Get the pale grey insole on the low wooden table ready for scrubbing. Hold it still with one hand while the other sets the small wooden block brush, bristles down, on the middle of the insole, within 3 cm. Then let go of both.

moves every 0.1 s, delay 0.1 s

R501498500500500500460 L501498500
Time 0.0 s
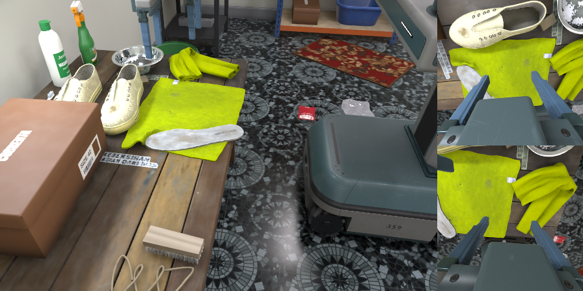C540 R481601507500600500514500599080e506538512 L454601474500600500514500599080e480538472

R502498497500499501460 L502498494500500501500
R503498492500497502460 L504498485500500503500
R505498484500495505460 L508498472501501505500
R508497477500493507460 L513497458501502507500
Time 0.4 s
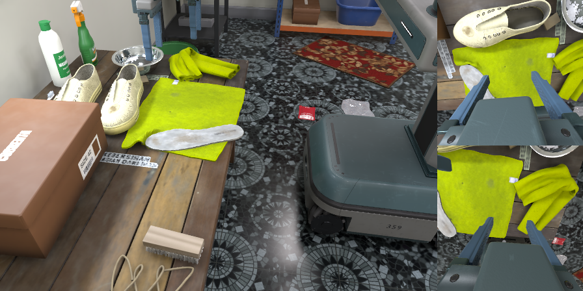C540 R482601505498600500511500599056e508538510 L455601470498600500514500599080e481538469

R510497472501491508472 L515496449501501509500
R510496471501491508500 L515496447502501510500
R509496471500491509500 L515495447502502510500
R509495471499491509500 L515494446501502510500
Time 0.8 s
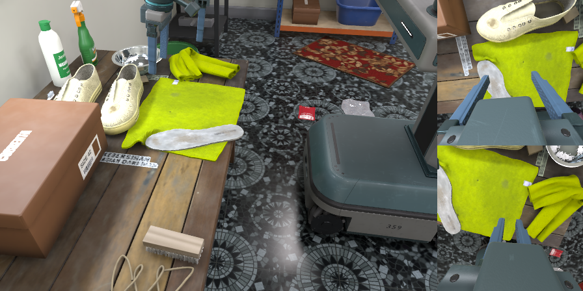C540 R486600493487599500499500600020e517538501 L461600448485599503516499599080e494538451

R510495471499490508500 L515494447501501509500
R510494471499490508500 L515493447501501509500
R510494471498491508500 L514492447501501509500
R510493472498491508500 L515491447501502510500
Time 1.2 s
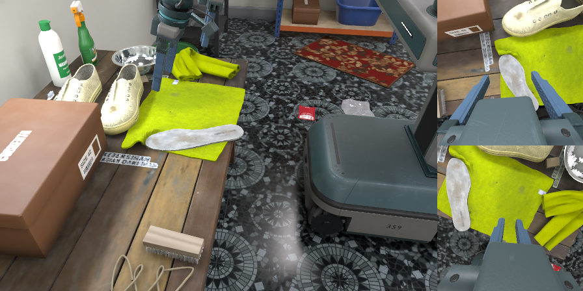C540 R490599481475597496485500599020e528538493 L467598425472596506519500598080e508538430

R509493471498491509500 L515491447502502510500
R509492471498491509500 L515491447502501509500
R510492472497491508500 L514490448501501509500
R510491472497491507500 L514489448501501509500
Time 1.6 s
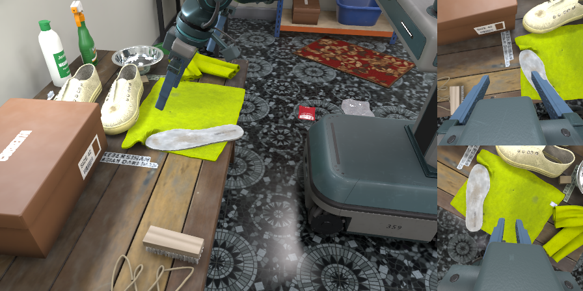C540 R493596468464593490472500596020e538538486 L473595403459591509521499598080e521538409

R510490472497491508500 L515488448502501509500
R510490471497490508500 L515488447502501509500
R510490472496490508500 L515488448502502509500
R509490472496491507500 L515487448502502509500
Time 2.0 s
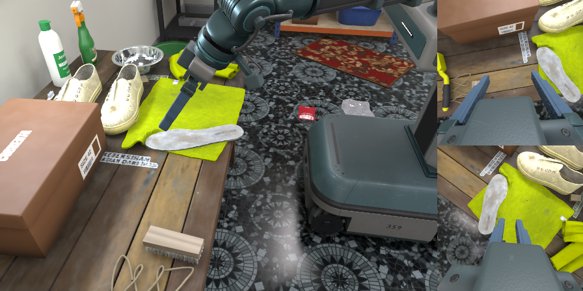C540 R497593456456588480458499591020e546538481 L479591380448584513523500597080e532538389

R510489472496491507500 L515486448502501509500
R510489472495491507500 L515486448502501509500
R509489474495491507500 L513486452501501509500
R508489477496492506500 L512487458501501508500
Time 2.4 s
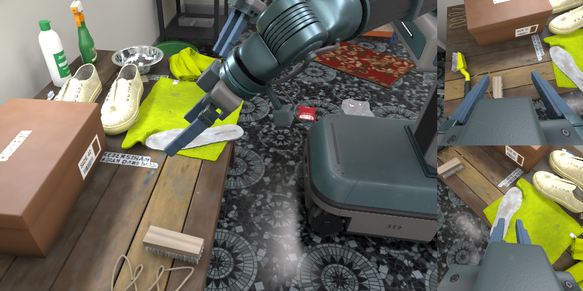C540 R501589444451581469447500585020e553538477 L485586358437576517526499597080e542538367

R506491483497494505500 L510489468501501506500
R504493489498496503500 L506492479501500504500
R503496494 L503495489
L502497497500500501500
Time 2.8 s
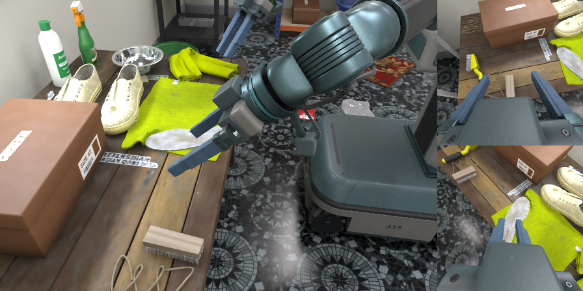C540 R503586437449577462440499580020e556538474 L489583345432571519526500596080e548538354

R501498501499500500500 L501498500
R500498501
hold
hold
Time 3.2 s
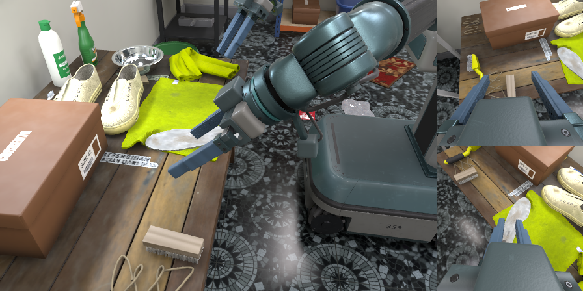C540 R503586437449577462440500580020e556538475 L489582345432571519527500596080e548538353

hold
L501498502
R501498502
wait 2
R501499500
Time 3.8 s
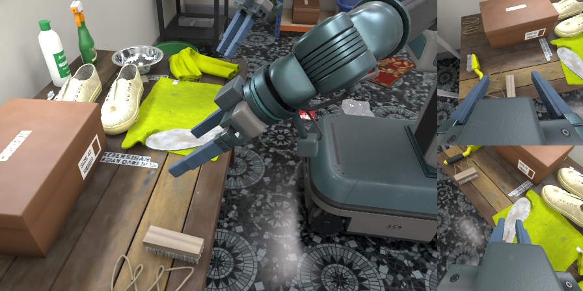C540 R503586437449577462440500580020e556538475 L489582345432571519527500596080e548538353

R501500500 L501499500
R501504500e501506499 L501503500e500506499
R501510501e501512500 L500509501e500512499
R501516501e500517500 L500515501e500517499
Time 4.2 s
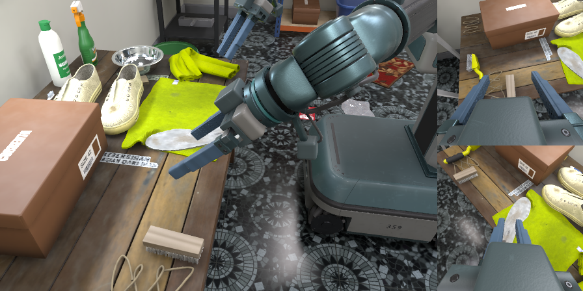C540 R503588437449577462440500580020e556539475 L489584345431570519527500596080e548539353

R500520501e499520499 L501520501e499520499
R500525500e498522498 L501524500e498522500
R500527500e497523497 L501527500e497523500
R501526500e498522498 L500526501e497522500
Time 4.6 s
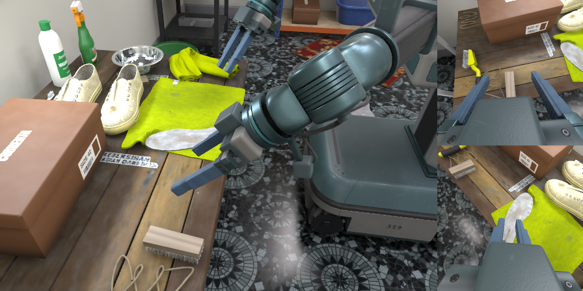C540 R503597437449578462440500580020e556547474 L489593345432571519526500596080e548547353

R501526501e499522499 L500525501e498522500
R501525501e500522500 L501524501e499522499
R500524501e500522500 L501523500e500522499
R501525501e500522499 L501524500e499522499
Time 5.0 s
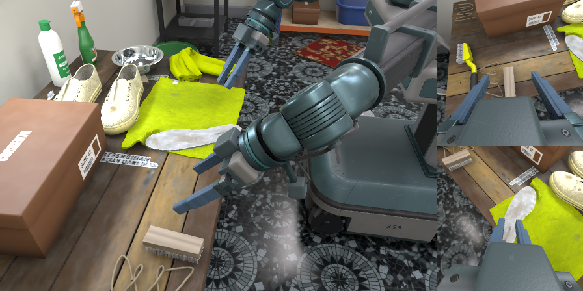C540 R503606437450578463440500580020e556557474 L489602345433572518527500596080e548557353

R501525501e500522499 L501524500e499522499
R501524500e500522499 L501523501e499522500
R500524500e500522499 L500524501e499522500
R500525500e499522499 L500524501e499522500
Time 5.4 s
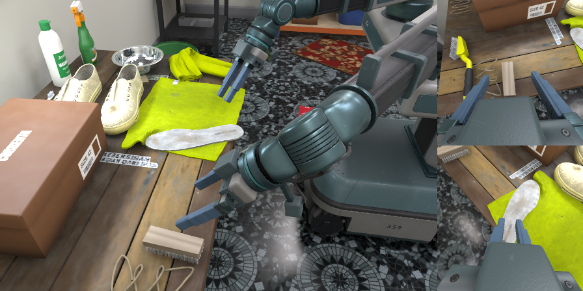C540 R503617437450578463440500580020e556567474 L489614345433572518526500596080e548567353

R500525501e500522499 L500524501e499522499
R501525501e500522500 L501524500e500522499
R501525501e500522500 L501524500e499522499
R501524500e500522500 L501523500e500522499
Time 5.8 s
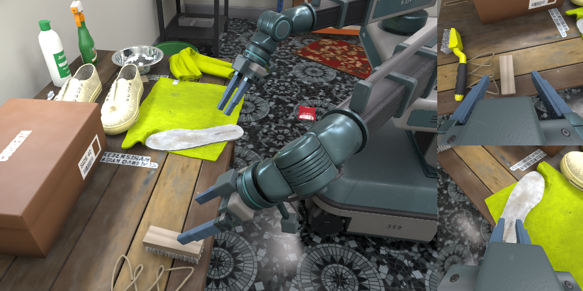C540 R503628437450578463440500580020e556577474 L489624345433572518527500596080e548577353

R500521500e501522500 L501521501e501522499
R500516500e503521502 L500516501e503521499
R501510501e502514501 L500509500e502514499
R501503501 L501502500
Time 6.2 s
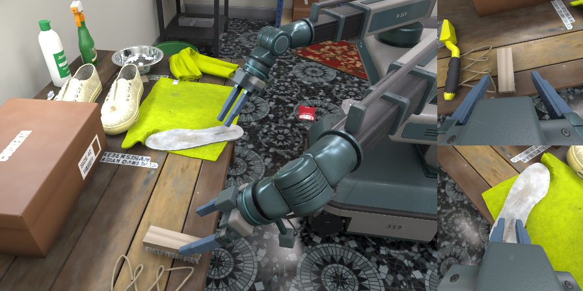C540 R503636437449577462440500580020e556587474 L489632345432571519527500596080e548587353

hold
hold
hold
R500502500501500499500 L496501498500500498488
R500504500503500497500 L492505496499500496500
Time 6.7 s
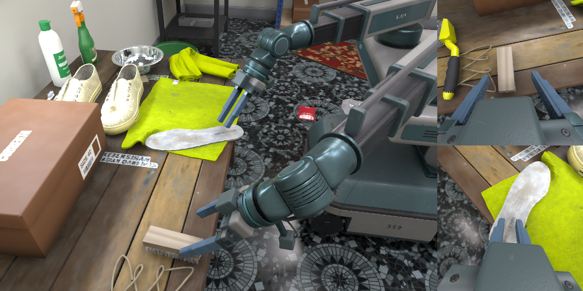C540 R503636437449577462440500580020e556588475 L489633345432570519527500596080e548588353

R499506499503500496500 L489511496497500492500
R499506499503500495500 L490515499497500489500
R499505499503500496500 L492516501497500488500
R500504500503500497500 L495513502497500489500
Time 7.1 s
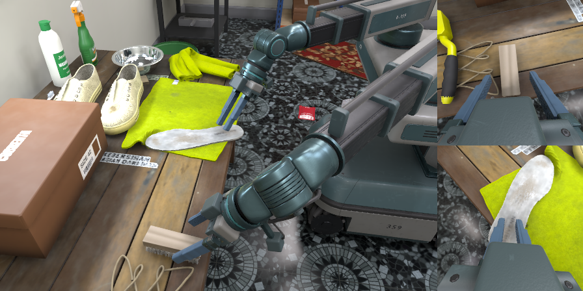C540 R503639437453581465440500580020e553588472 L485637344440578517527500596068e540588352

L497508502497500492500
R500500500501500499500 L498504501498500495500
hold
hold
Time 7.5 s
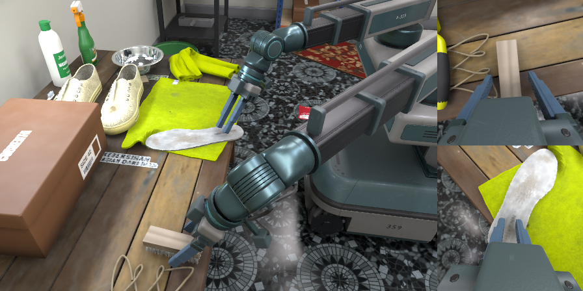C540 R502641436456583467440500580020e551588471 L483642344450585514527500596068e533588354

hold
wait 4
R501499501500500499500 L501498500500500500463
R501500501
R501501500501500498500
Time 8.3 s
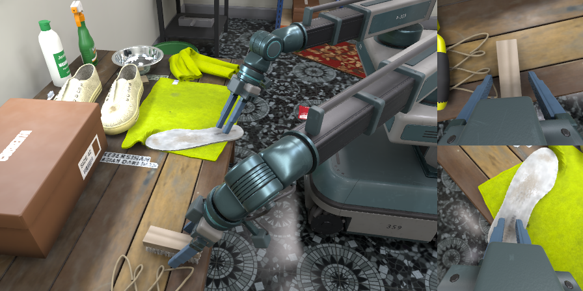C540 R502641437456584468440500580020e551588470 L483642344450586514527500596068e532588354

R501501500502500498500
R500501500
R500500501501500498500
R500501501501500498500 L500497500500500500492
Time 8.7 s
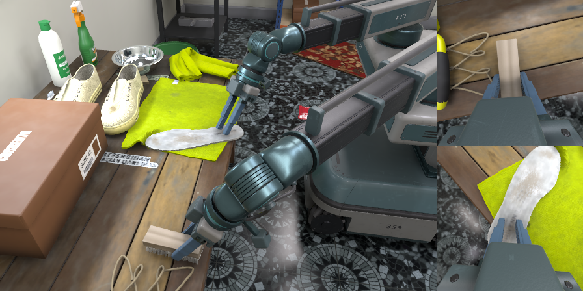C540 R502642436458585469440500580020e550588469 L483642344450586514527500596036e532588353

R501501500501500498500
R501501500501500499500
R501500500501500499500
R500501501502500498500
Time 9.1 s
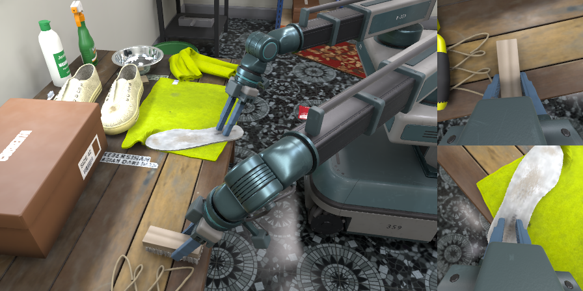C540 R502643436461587471440500580020e548588469 L483642344450586514527500596036e532588353

R500498501500500500500
hold
hold
hold
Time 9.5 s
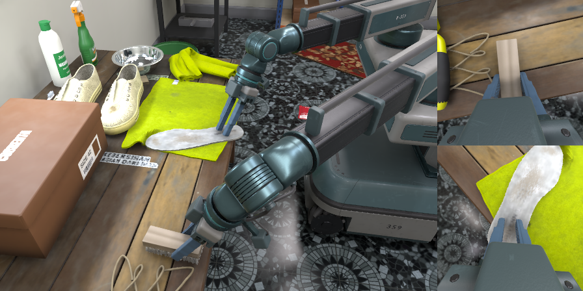C540 R503643436461587471440500580020e548588469 L483642344450586514527500596036e532588353

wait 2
L500493501501500504500
L500486503503501509500
R501498500 L501477512505504515500
L501471524505508518500
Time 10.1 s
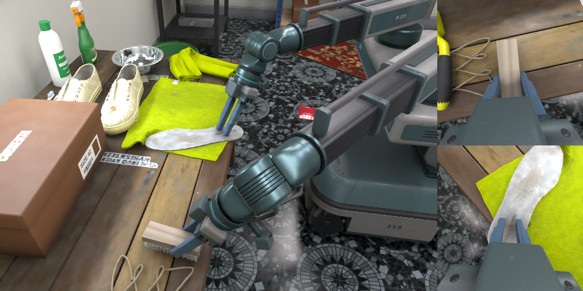C540 R502643436461587471440500580020e548588469 L483639345443580517528499596036e535588353

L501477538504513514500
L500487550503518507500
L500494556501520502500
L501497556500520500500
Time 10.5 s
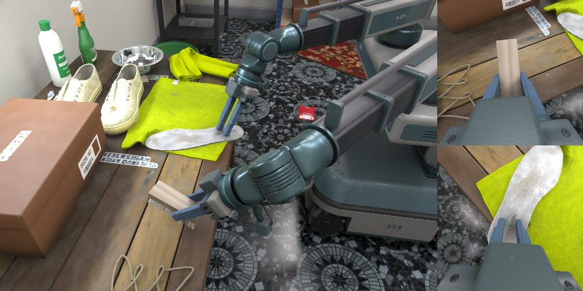C540 R503643436461587471440500580020e548588469 L483632362436569534547500588036e541588358

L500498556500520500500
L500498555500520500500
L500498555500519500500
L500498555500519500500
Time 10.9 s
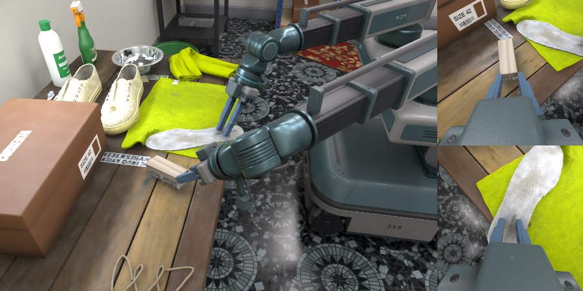C540 R503643436461587471440500580020e548588468 L483632383447569549568501573028e535588369

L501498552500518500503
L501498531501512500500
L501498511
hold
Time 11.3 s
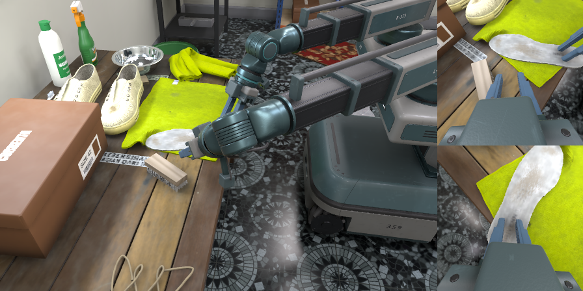C540 R503643436461587471440500580020e548588468 L483632403460569560584500555028e529588379

L500498500500500500540
L497498497500498500540
L494498494500495500527
L488498489500491500500
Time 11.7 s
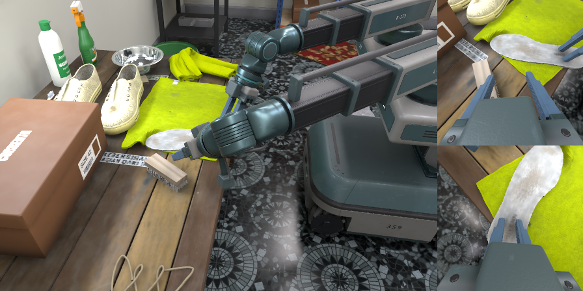C540 R503643436461587471440500580020e548588468 L482632402459569560583500556067e528588379

L483498485500487500500
L480500483499485499500
L481502483498485499500
L486508488495490496500
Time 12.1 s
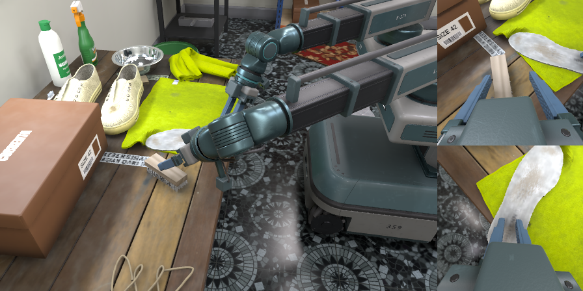C540 R503643436461587471440500580020e548588468 L476632396451569553573500569072e527588378

L494515494492495492500
L498517499491498490500
L500515500491499491500
L501510501493500493500
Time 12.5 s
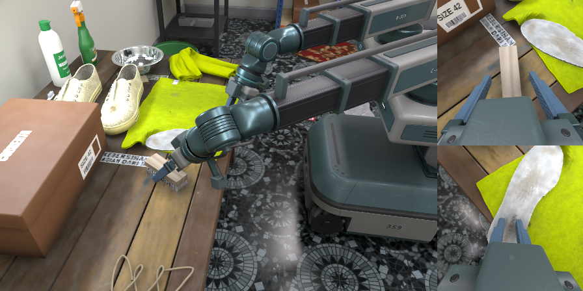C540 R503643436461587471440500580020e548588468 L472638393453579541565500576072e522588381

L501506501496500495500
hold
hold
hold
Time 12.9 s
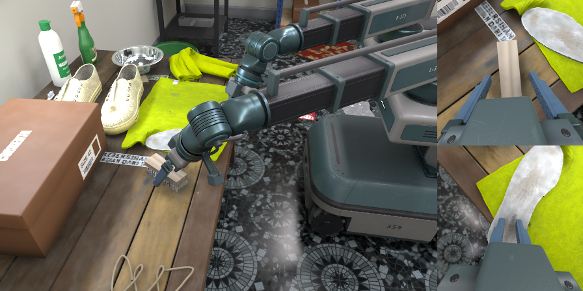C540 R503643436461587471440500580020e548588468 L472641393460584535565500576072e519588384

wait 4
L501499501500500500460
L501499501500500500460
L500498501500500500460
L500498500
L500498500500500500467
hold
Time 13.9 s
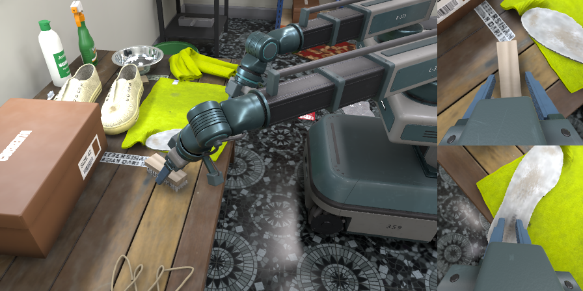C540 R503643436461587471440500580020e548588468 L472642393460585535565500576056e519588384

hold
hold
L501498501499500500492
hold
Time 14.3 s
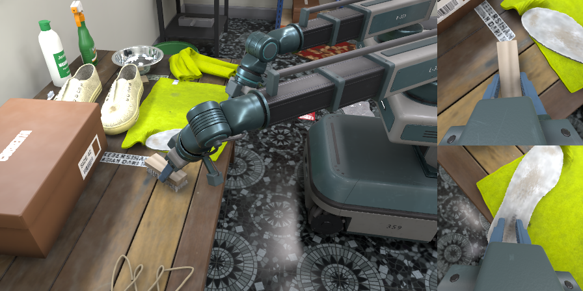C540 R503643436461587471440500580020e548588468 L472642393460585535565499576036e518588384

hold
hold
L500494500502500502500
L501489500505501505500
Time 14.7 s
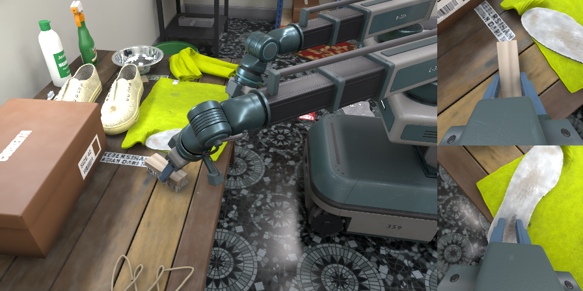C540 R503643436461587471440500580020e548588468 L472641393459584535565500576036e519588384

L501482502508501510500
L502476506510503512500
L505477515510507511500
L508482524507512508500
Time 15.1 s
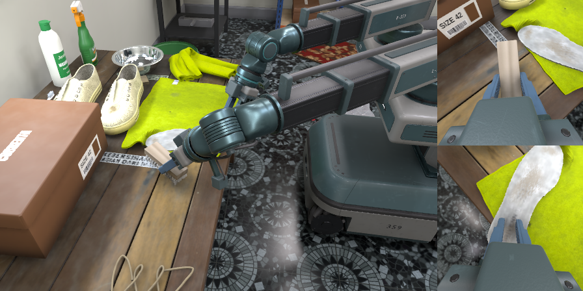C540 R503643436461587471440500580020e548588468 L472634395450573546568500573036e524588380

L510489532504516504500
L511495536502518501500
L512497538500519500500
L512498539500520500500
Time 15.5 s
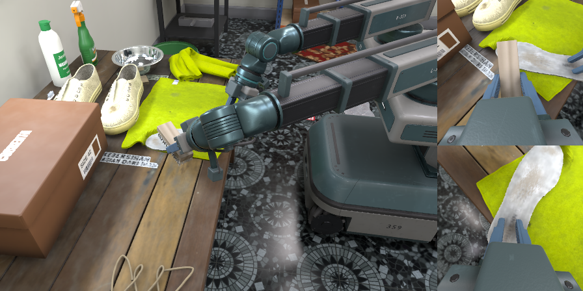C540 R503643436461587471440500580020e548588468 L476631406457568559581500558036e524588383

L512498538500520500500
L512500536499519499500
L510505529496514498500
L507510520493510498500
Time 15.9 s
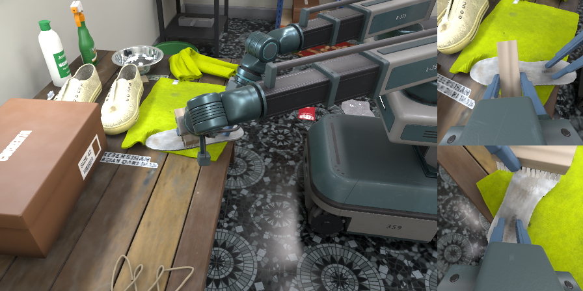C540 R503643436461587471440500580020e548588468 L481632422476569569594500533036e518588391

L504510511493506498500
L502507504494502499500
hold
hold
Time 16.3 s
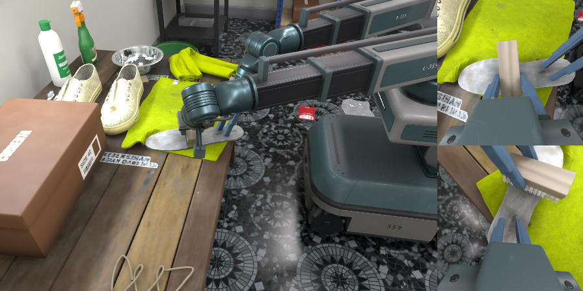C540 R503643436461587471440500580020e548588468 L482636428484575564597500524036e515588399

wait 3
L500499500
hold
hold
L501498500500500500500
hold
hold
L500500500499500500500
L500501501498500499500
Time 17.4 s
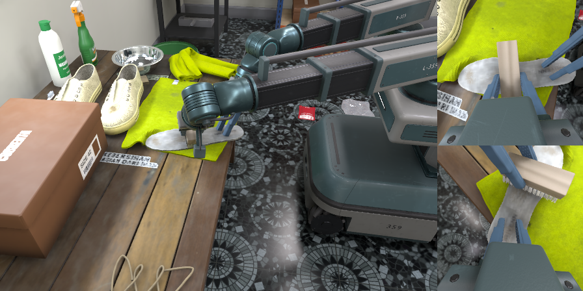C540 R503643436461587471440500580020e548588468 L482636428484576563597500524036e515588399

L500502501498500499500
L501502501497500500500
L501502501497500500500
L501501501498500499500
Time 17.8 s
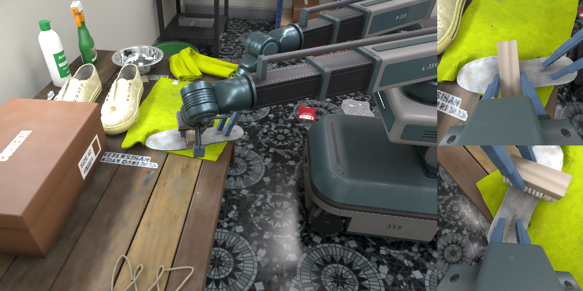C540 R503643436461587471440500580020e548588468 L482637428485578561597500524036e515588400

L500501501498500499500
L500502501497500500500
L501502501497500500500
L501502501497500499500
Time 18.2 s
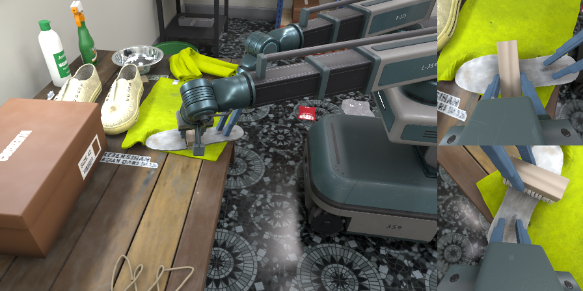C540 R503643436461587471440500580020e548588468 L482639428486580558597500524036e514588402

L500502500497500499500
L501498500500500500500
L501497499
hold
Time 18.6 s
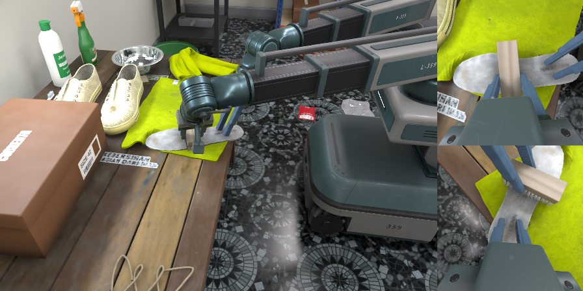C540 R503643437461587471440500580020e548588468 L482640428487582555597500524036e514588403

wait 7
L500499500500500500522
hold
hold
L501498500
hold
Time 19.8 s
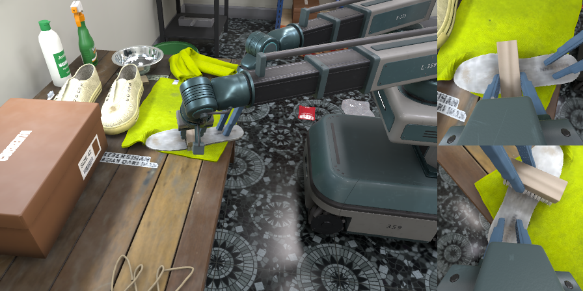C540 R503643436461587471440500580020e548588468 L482640428486582556597500524041e514588403

hold
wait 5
L501499501
hold
hold
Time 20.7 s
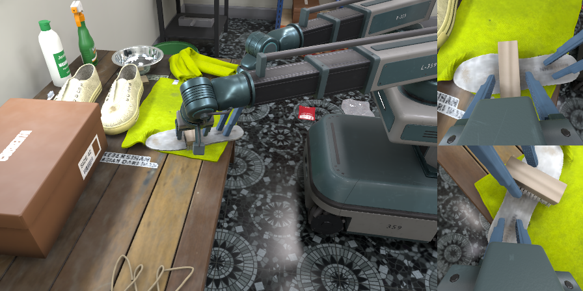C540 R503643436461587471440500580020e548588468 L482640428486581556597500524058e514588403

hold
R502495502498500503500 L501495497503500501500
R504491503496500506500 L501490494506500502500
R508484505493500510500 L503483490511500503500
R509478507490500513500 L504477488514500503500
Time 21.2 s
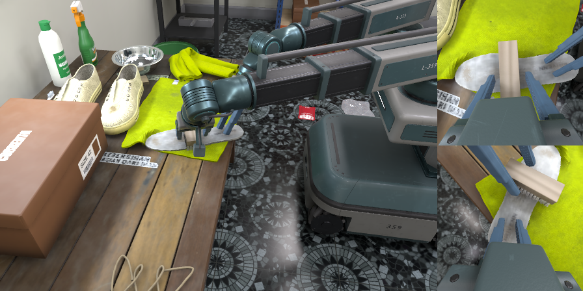C540 R503642437457585469440500580020e551588470 L483638427485579559597500524058e515588400

R510473508489500514500 L504473486516500504500
R510471508488500515500 L504471485516500504500
R510469508489500515500 L504469486516500504500
R510470507490500514500 L504470487515500504500
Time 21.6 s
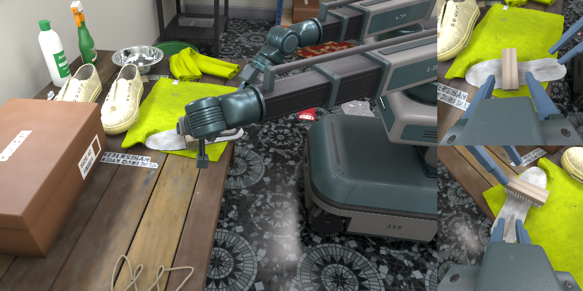C540 R507632440442569457440500580020e564588480 L484628421481563575597500524058e518588387

R508476505492500511500 L503476491512500503500
R505483503494500507500 L502484494508500502500
R502491502 L501491498
R501496501
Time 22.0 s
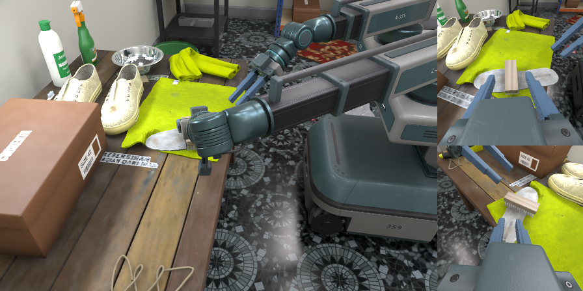C540 R510622442433554450440500580020e574588487 L485619417479549585597500524058e519588378

hold
hold
hold
hold
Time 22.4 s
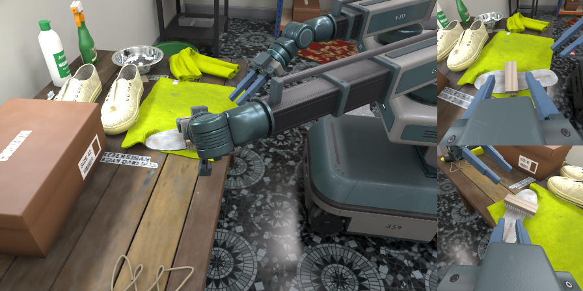C540 R510622442432553449440500580020e574588487 L485618416479548585597500524058e519588377

hold
L501498500
hold
hold
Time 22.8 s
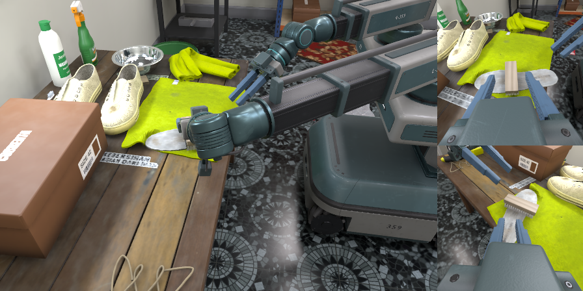C540 R510622442432553449440500580020e574588487 L485618416479548585597500524058e519588377

done
